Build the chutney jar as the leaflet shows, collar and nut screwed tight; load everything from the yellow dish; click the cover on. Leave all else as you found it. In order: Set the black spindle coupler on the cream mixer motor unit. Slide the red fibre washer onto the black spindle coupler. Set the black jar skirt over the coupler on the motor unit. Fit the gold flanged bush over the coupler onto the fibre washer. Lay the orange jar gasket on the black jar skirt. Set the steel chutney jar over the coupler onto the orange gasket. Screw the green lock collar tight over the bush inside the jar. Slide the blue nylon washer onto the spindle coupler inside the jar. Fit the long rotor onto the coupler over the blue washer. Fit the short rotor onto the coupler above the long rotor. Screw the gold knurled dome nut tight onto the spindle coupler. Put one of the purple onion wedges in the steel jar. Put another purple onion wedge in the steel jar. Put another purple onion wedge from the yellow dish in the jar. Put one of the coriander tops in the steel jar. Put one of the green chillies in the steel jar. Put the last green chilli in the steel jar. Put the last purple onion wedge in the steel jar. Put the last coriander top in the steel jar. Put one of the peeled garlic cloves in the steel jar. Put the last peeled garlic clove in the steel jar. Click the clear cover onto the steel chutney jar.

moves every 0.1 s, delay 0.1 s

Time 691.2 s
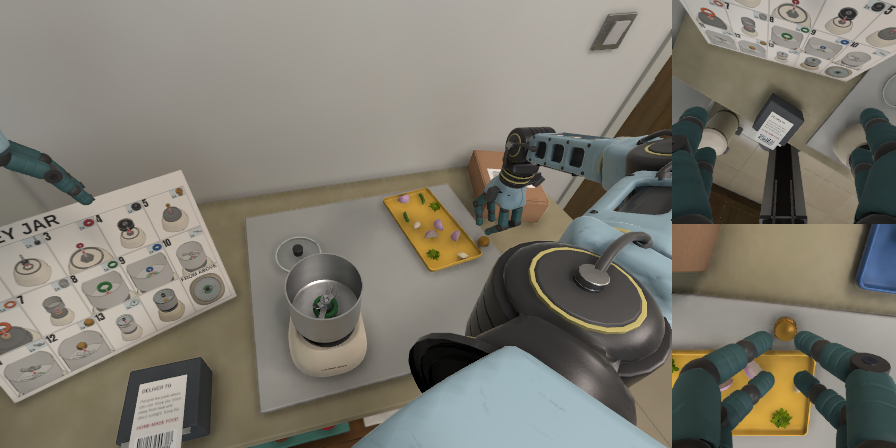C546 R595642386500600500534500406016t519484631i519516631m481516631r481484631e593554316 L406568319500600500569500573112t519566631i519434631m481434631r481566631e428531247 E454546

R501500499
hold
hold
R500509498
R501519497
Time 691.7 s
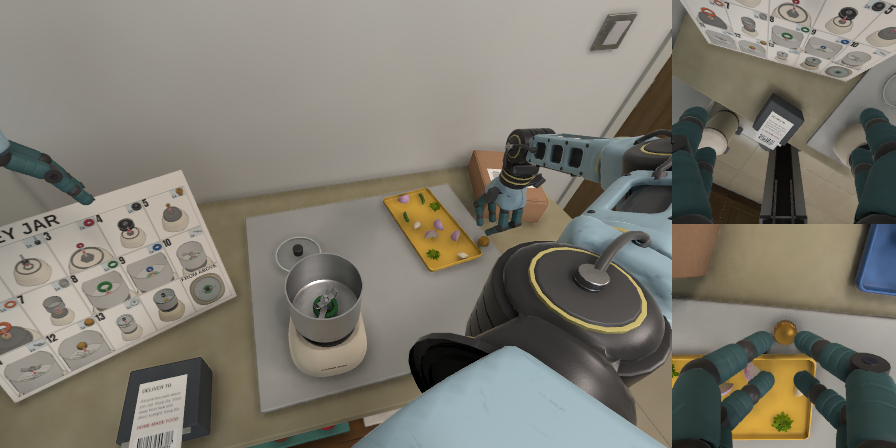C546 R596642386500600500534500406016t519484631i519516631m481516631r481484631e593554317 L406568319500600500569500573112t519566631i519434631m481434631r481566631e428531247 E454546

R502528496
R502532497
R502529498
R501522498
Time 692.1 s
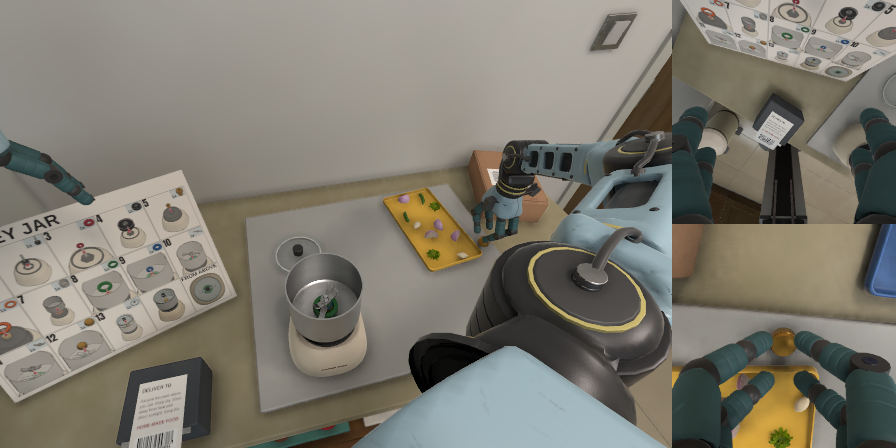C546 R596651386500600499534500406016t519484631i519516631m481516631r481484631e589556321 L406568319500600500569500573112t519566631i519434631m481434631r481566631e428531247 E454546

R501512498
hold
R500501498
hold
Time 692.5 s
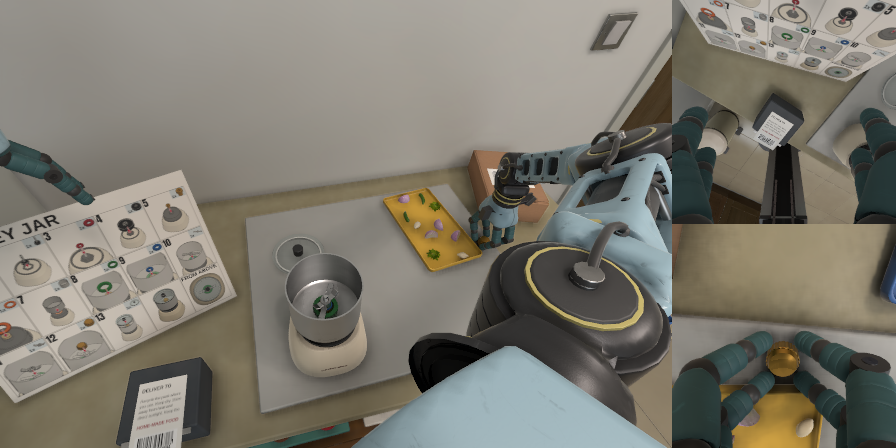C546 R596656386500600500534500406016t519484631i519516631m481516631r481484631e587556323 L406568319500600500569500573112t519566631i519434631m481434631r481566631e428531247 E454546

hold
Rt500506500i500494500m500495500r500505500
hold
Rt500506500i500494500m500495500r500505500
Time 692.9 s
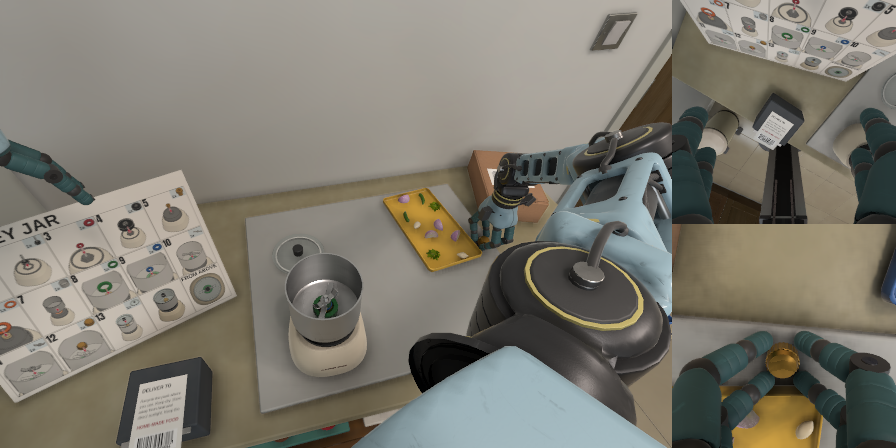C546 R596656386500600500534500406010t519487632i519513631m481514631r481486631e587557323 L406568319500600500569500573112t519566631i519434631m481434631r481566631e428531247 E454546

Rt500506500i500494500m500495500r500505500
Rt500506500i500494500m500495500r500505500
Rm500495500r500505500
Rt500502499i500498499m500499499r500501499
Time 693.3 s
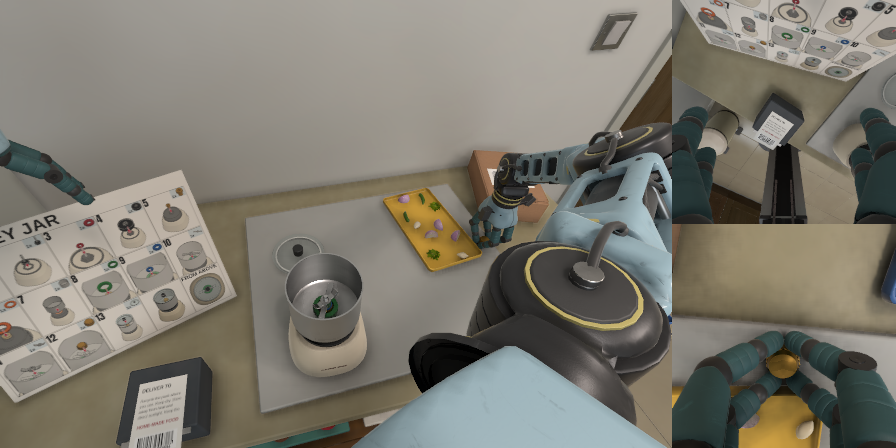C546 R596656386500600500534500406000t519493632i519507632m481508631r481492631e587557323 L406568319500600500569500573112t519566631i519434631m481434631r481566631e428531247 E454546

Rt500506497i500492496m500493497r500507497
R500498498t500509496i500487494m500489495r500511495
R500495498t500511495i500484493m500486494r500514494
R500491498
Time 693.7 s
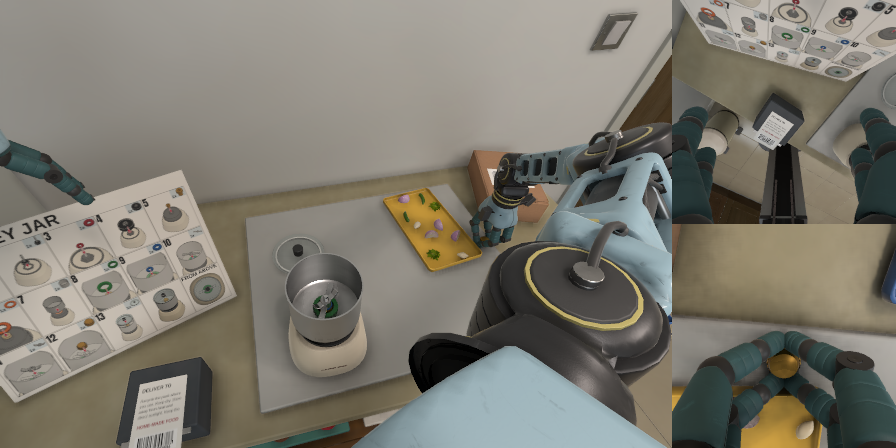C546 R596656386500600500534500406000t519497630i519503630m481505630r481495630e587556323 L406568319500600500569500573112t519566631i519434631m481434631r481566631e428531247 E454546

R499485497i500488494m500491495r500510495e506494496
R499479497
R500478497
R500480498
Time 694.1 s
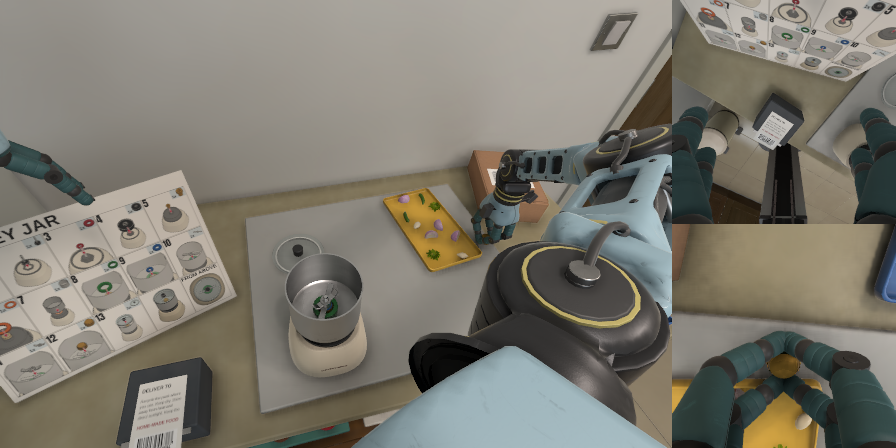C546 R596652386500600500534500406000t519497630i519504631m481503629r481497630e589555321 L406568319500600500569500573112t519566631i519434631m481434631r481566631e427531247 E454546

hold
hold
hold
hold
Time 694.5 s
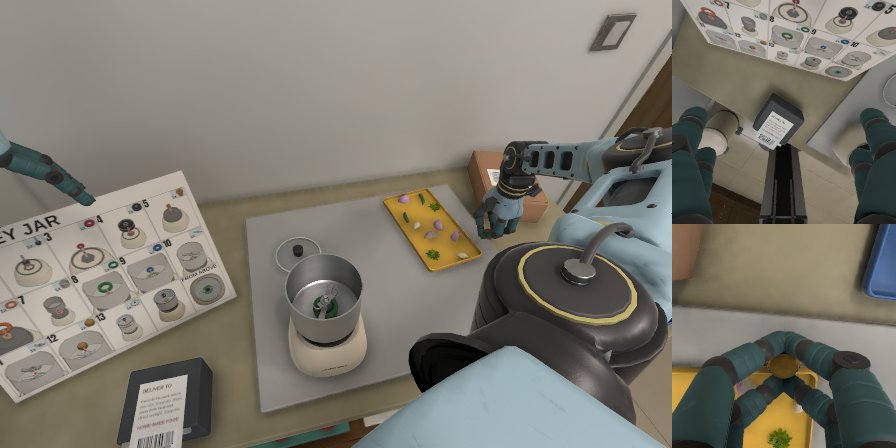C546 R596649386500600500534500406000t519497630i519504631m481503629r481497630e591554319 L406568319500600500569500573112t519566631i519434631m481434631r481566631e427531247 E454546

R500498498
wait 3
R500498498
R499497498
hold
hold
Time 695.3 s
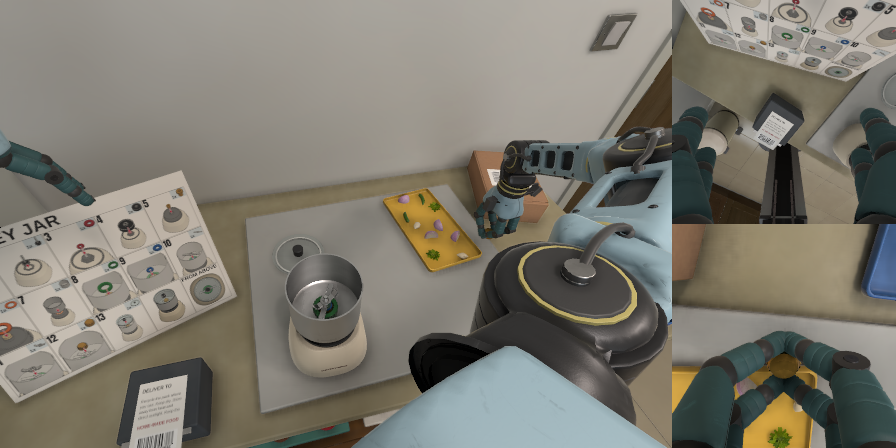C546 R596648386500600500534500406000t519497630i519504631m481503629r481497630e591554319 L406568319500600500569500573112t519566631i519434631m481434631r481566631e427531247 E454546

R500498498
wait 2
R496492496500497500500
R492486493500491500500
R482481487500480500500
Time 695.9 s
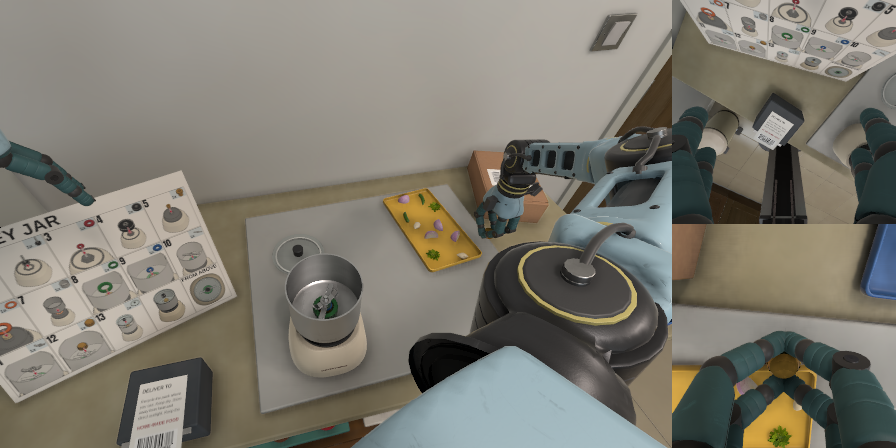C546 R596647385500600500535500406000t519497630i519504631m481503629r481497630e592553318 L406568319500600500569500573112t519566631i519434631m481434631r481566631e427531247 E454546

R474478481500470500500
R465476476500460500500
R460475473500454500500
R457474472500450500500
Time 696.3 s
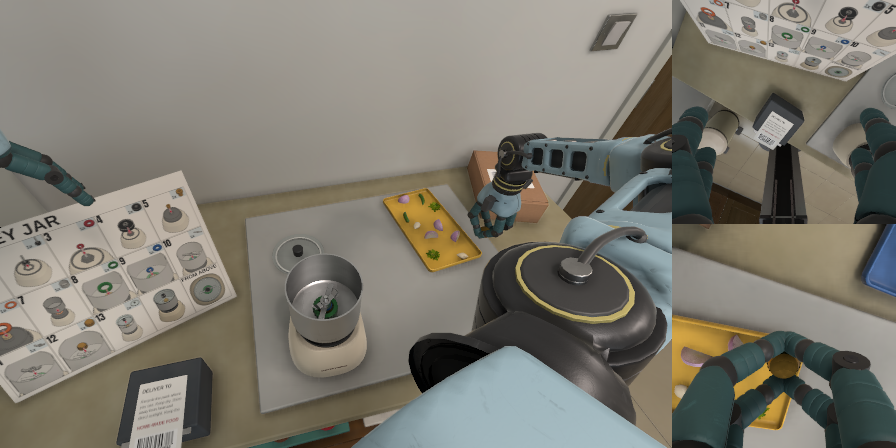C546 R588641380500600500563500423000t519497630i519504631m481503629r481497630e597550311 L406568319500600500569500573112t519566631i519434631m481434631r481566631e427531247 E454546

R455474471500448501500e510493482
R455474471499448501500e509497483
R455475470499448501500
R455475470499448501500
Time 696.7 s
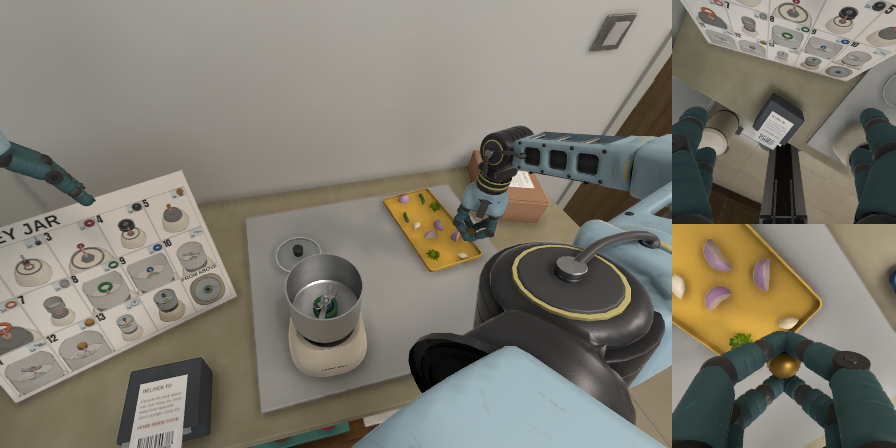C546 R574633372500600500594500467000t519497630i519504631m481503629r481497630e600548305 L406568319500600500569500573112t519566631i519434631m481434631r481566631e427531247 E454546

R455475470499448501500
R454475470499448501500
R454475470499448501500e500499499
R454475470499447501500e500500500
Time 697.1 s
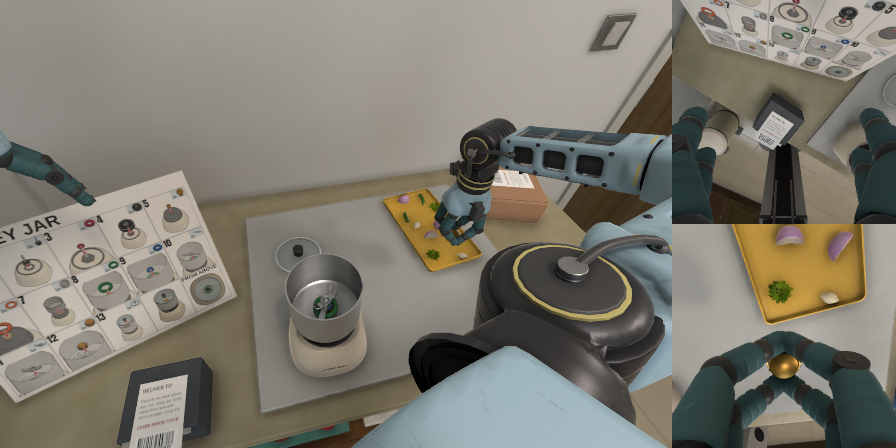C546 R560625363500600500597500522000t519497630i519504631m481503629r481497630e601546302 L406568319500600500569500573112t519566631i519434631m481434631r481566631e427531247 E454546

R455475470499447501500e498501504
R455475470499447501500e497502507
R455475470499448501500e495503511
R454476470499448501500e493505515
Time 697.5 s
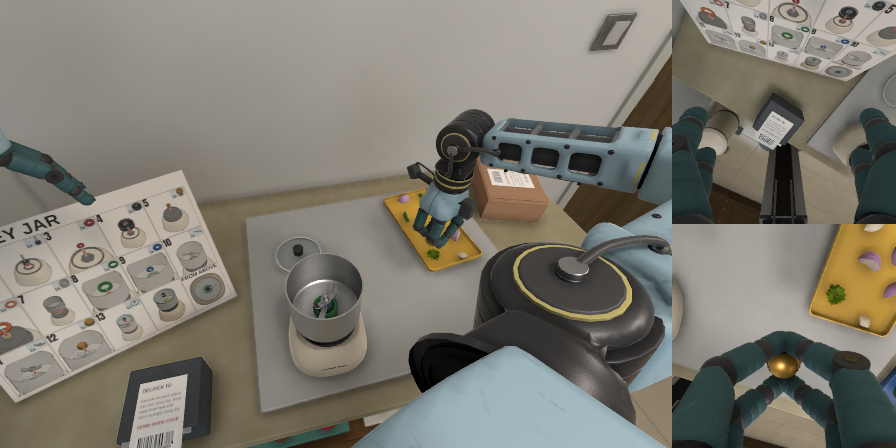C546 R546618354500600500570500571000t519497630i519504631m481503629r481497630e601546303 L406568319500600500569500573112t519566631i519434631m481434631r481566631e427531247 E454546

R454475470500448501500
R455475470500448501500
R455475470500448501500
R455475470499448500500
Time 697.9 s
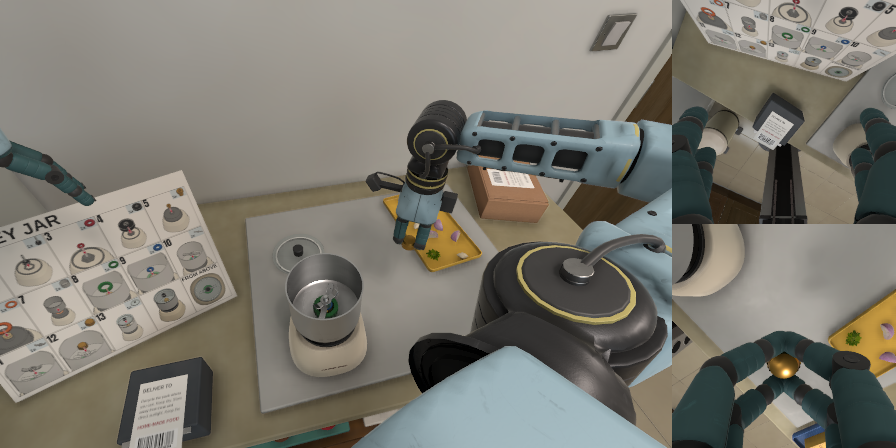C546 R532610345500600500521500598000t519497630i519504631m481503629r481497630e598547309 L406568319500600500569500573112t519566631i519434631m481434631r481566631e428531247 E454546

R455476470499448500500
R455478469499448500500
R455481469499447501500
R455483470499448501500
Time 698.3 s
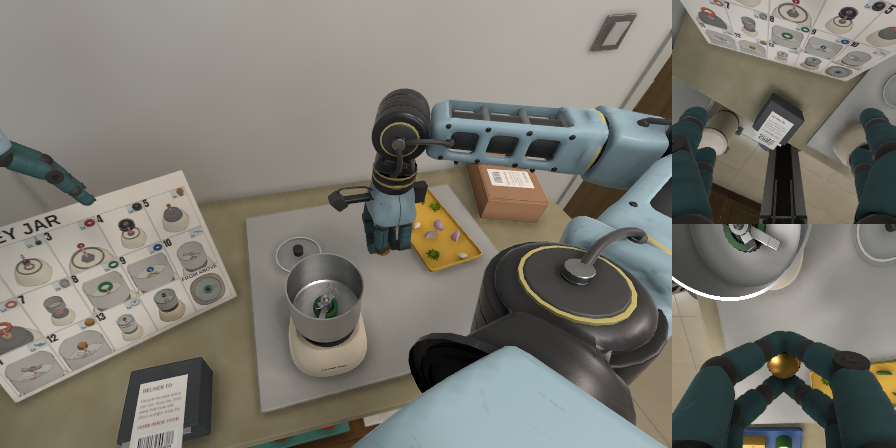C546 R518603336500600499465501594000t519497630i519504631m481503629r481497630e591549320 L406568319500600500569500573112t519566631i519434631m481434631r481566631e428531247 E454546

R456486470500449501500
R460490473500454501500
R465494476500460501500
R474499482500470501500
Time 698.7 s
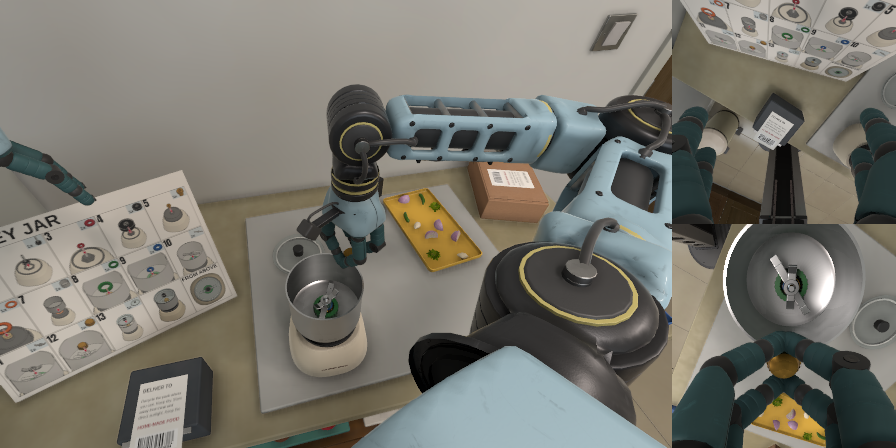C546 R505599328500600499422501562000t519497630i519504631m481503629r481497630e579551330 L406568319500600500569500573112t519566631i519434631m481434631r481566631e428531247 E454546

R483504487500480501500
R491505492499489501500
hold
hold
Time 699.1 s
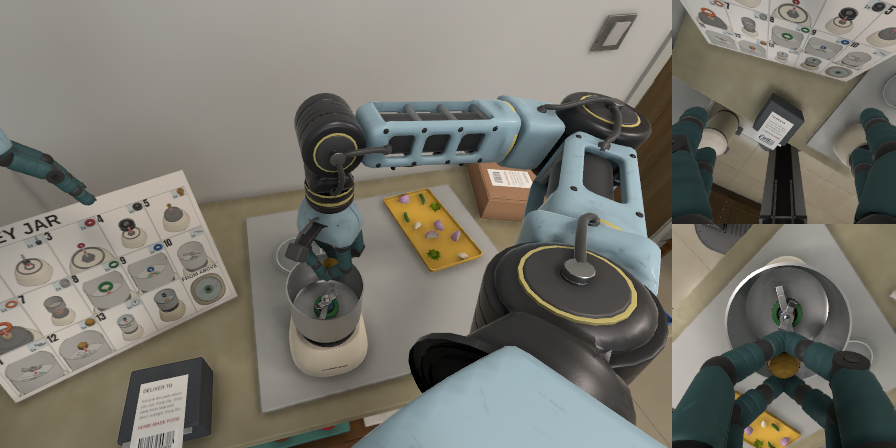C546 R499600324500600499410500544000t519497630i519504631m481503629r481497630e575552333 L406568319500600500569500573112t519566631i519434631m481434631r481566631e428531247 E454546

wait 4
R500500499
hold
hold
R500500499
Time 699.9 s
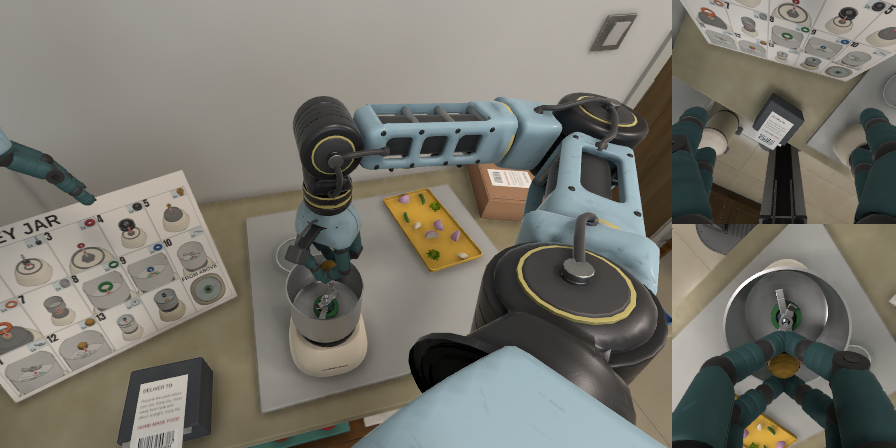C546 R499601324499600498410500543000t519497630i519504631m481503629r481497630e575552333 L406568319500600500569500573112t519566631i519434631m481434631r481566631e428531247 E454546

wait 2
R500507497
R499515496
R498524495500500501500
R497530495499500501500
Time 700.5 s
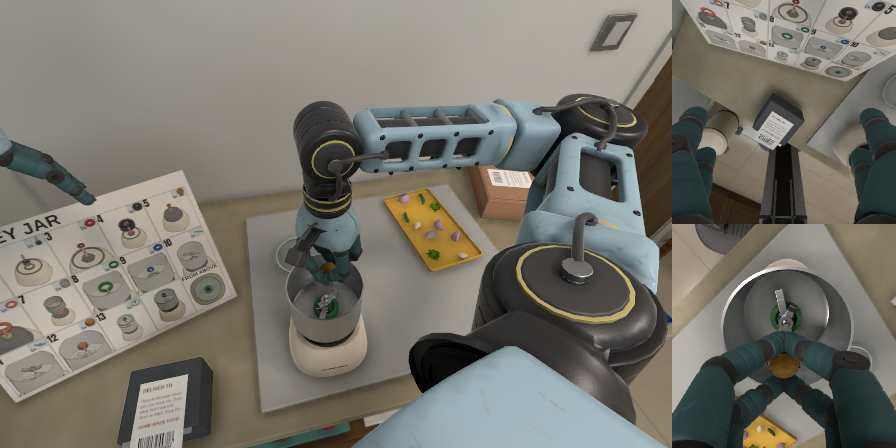C546 R498603324499600498410500543000t519497630i519504631m481503629r481497630e575553333 L406568319500600500569500573112t519566631i519434631m481434631r481566631e428531247 E454546

R497531495
R498528495499500501500
R499522496
R499517497
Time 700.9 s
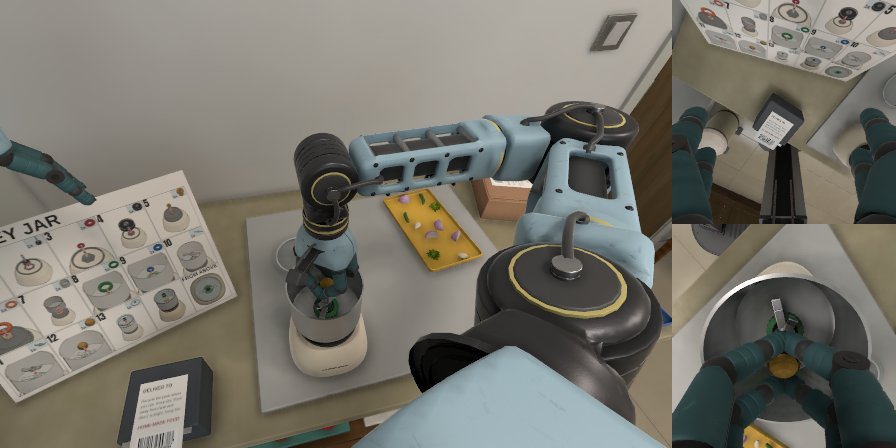C546 R498613323499600497410500543000t519497630i519504631m481503629r481497630e574555333 L406568319500600500569500573112t519566631i519434631m481434631r481566631e428531247 E454546

R500513497500500501500
R500510498t499506498i500489495m500493497r500508497
R500506498t499506497i500489494m500492496r500508496
hold
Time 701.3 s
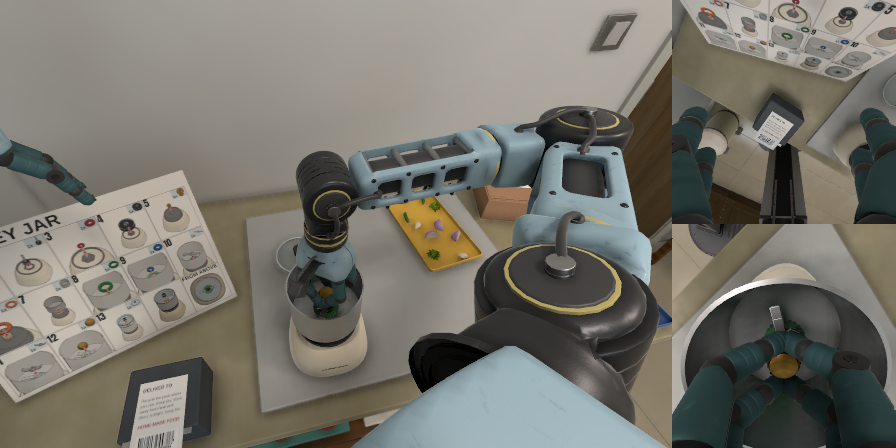C546 R497617322498600497410499543000t519498630i519504631m481503629r481497630e574556333 L406568319500600500569500573112t519566631i519434631m481434631r481566631e428531247 E454546

R500501498i500489495m500492497
Rt499507497i500487494m500490496r500510495
hold
Rm500491495r500509495
R500500498500501500500t499505497i500489494m500493496r500507496
R500500499502509499500i500490495r500507497
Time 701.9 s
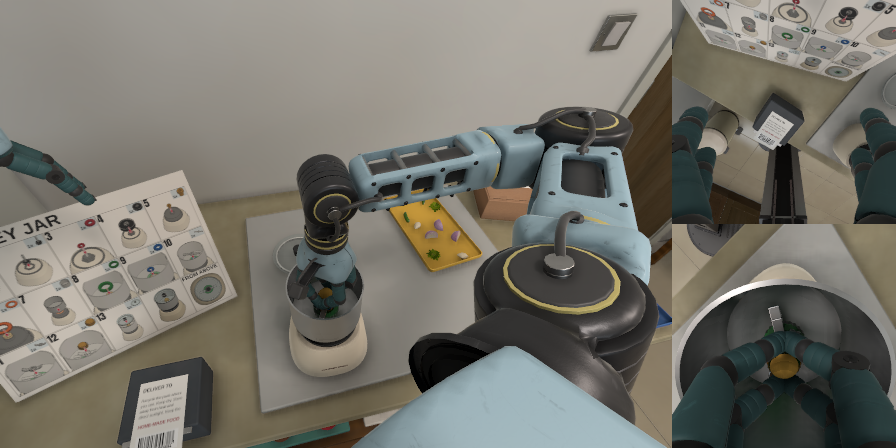C546 R497618323498600497410499543000t519498630i519504631m481503630r481497630e574556334 L406568319500600500569500573112t519566631i519434631m481434631r481566631e428531247 E454546

R501500499503520497500t499506497i500488494m500491496r500508496
R501499499503538497500t500507496i500487493m500490495r500510495e494499504
R501499499502553498500t500507497
R500500499501565499500
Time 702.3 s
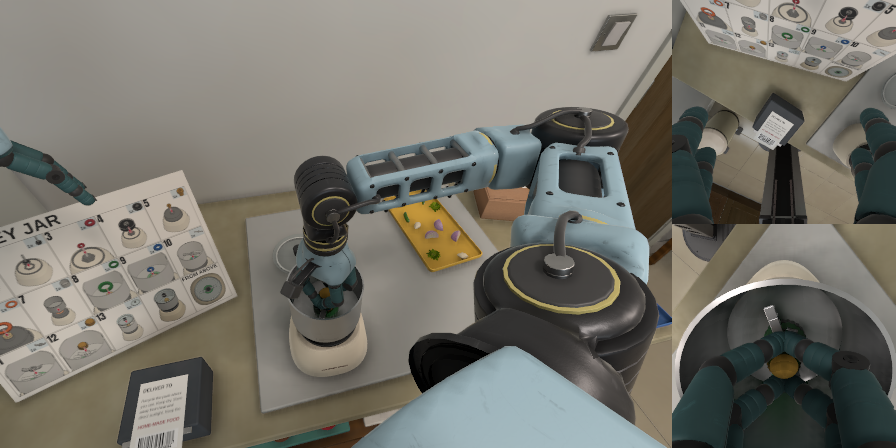C546 R498618323500600499423500564000t519497630i519503631m481503630r481497629e573556334 L406568319500600500569500573112t519566631i519434631m481434631r481566631e428531247 E454546

R500500499500571500500
R500500499500574500500
R501499498500575500500t499509496
R501499498500575500500
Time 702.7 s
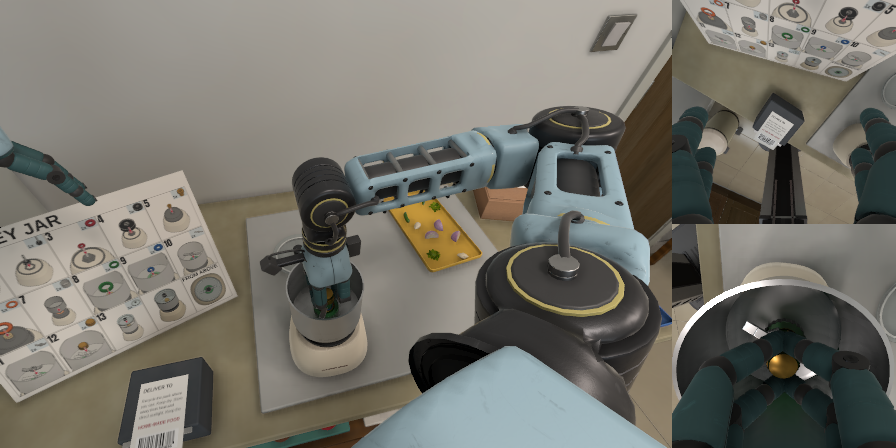C546 R497618323500600500487500599000t520496631i519503630m481503630r481497629e573556334 L406568319500600500569500573112t519566631i519434631m481434631r481566631e428531247 E454546

R500499498500576500500t499509496
R500499499500576500500
R500500498500576500500
R500499498500576500500
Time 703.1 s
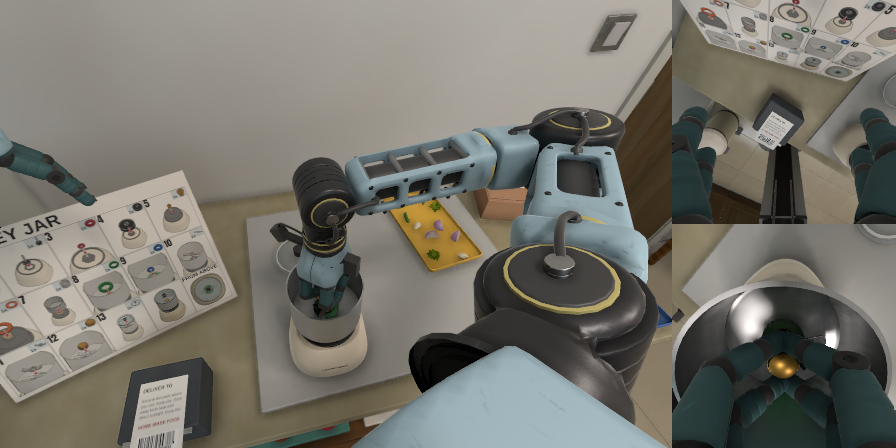C546 R498618323500600500564500577000t519496631i519503630m481503630r481497629e573556334 L406568319500600500569500573112t519566631i519434631m481434631r481566631e428531247 E454546

R500499498500576500500
R500499499500575500500e498497502
R500499499500575500500
R500499499500576500500
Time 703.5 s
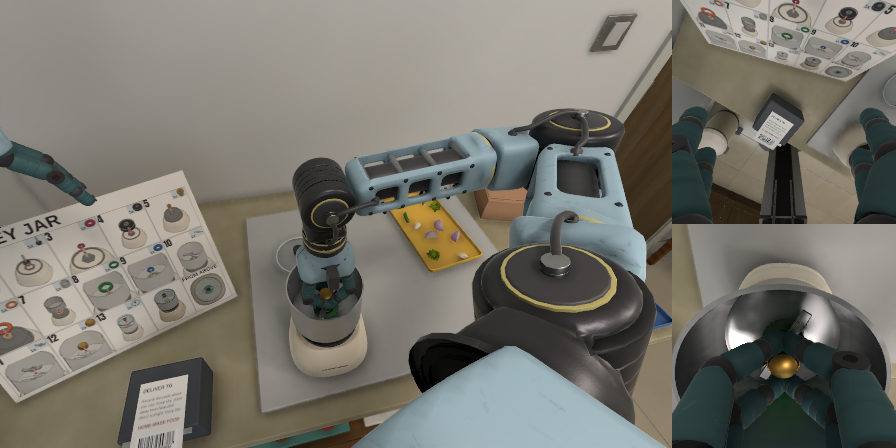C546 R497618323500600500600500507000t519496631i519503630m481503630r481497629e573556334 L406568319500600500569500573112t519566631i519434631m481434631r481566631e428531247 E454546

R500499498500576500500
R500500498500576500500
R500500498500576500500
R500499498500576500500
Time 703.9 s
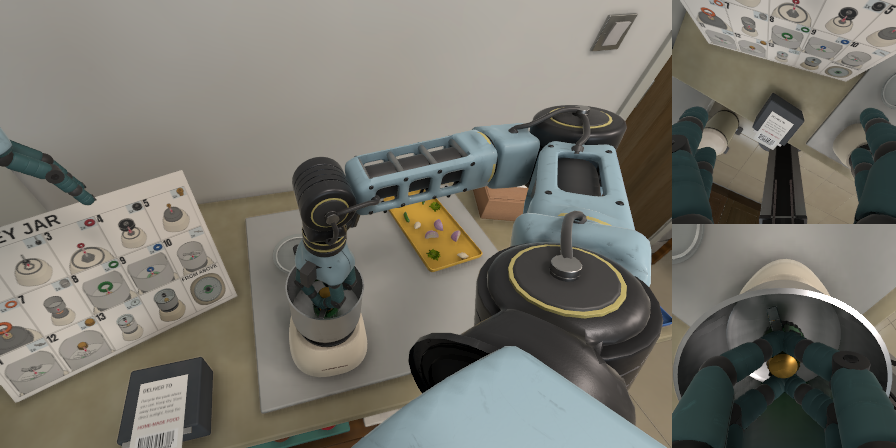C546 R497618323500600500573500432000t519496631i519503630m481503630r481497629e573556334 L406568319500600500569500573112t519566631i519434631m481434631r481566631e428531247 E454546

R500499499500576500500
R500499499500575500500
R500499499499575500500
R500499498500573500500
